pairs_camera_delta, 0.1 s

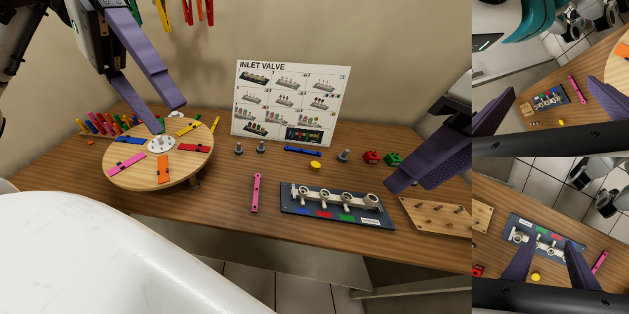R 287 41 256, 0 70 72, -99 9 -8, 50. L -123 -69 266, 53 81 26, -59 13 80, 128. Base. Head 28 46. Camera 445, 0 -70 -72

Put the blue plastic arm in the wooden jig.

R: position x=+0 y=+0 z=+0 rotation rx=-0.1 ry=+0.0 rz=+0.0 | L: position x=+18 y=+7 z=-8 rotation rx=+0.5 ry=+2.1 rz=+3.6 | base forward=+0 left=+0 turn_left=+0.0
